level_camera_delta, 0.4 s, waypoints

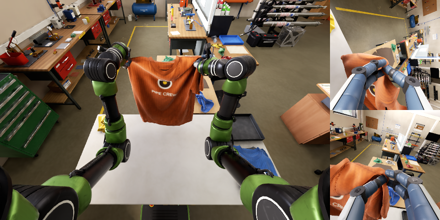R 179 331 571, 0 31 95, 95 -29 10, 0, tips 0 -3 144, 12 9 145, -12 6 147. L -181 330 573, 0 62 79, 38 -73 57, 0, tips 0 4 145, 12 -5 147, -12 -4 146. Base. Head 0 52. Camera 1042, 0 79 62, 100 0 0

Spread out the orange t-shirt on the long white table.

R500500500500500500501t500528481i500479489m500475486 L500500501500500500501t500470479i500527484m500524486 B500500500 E500500
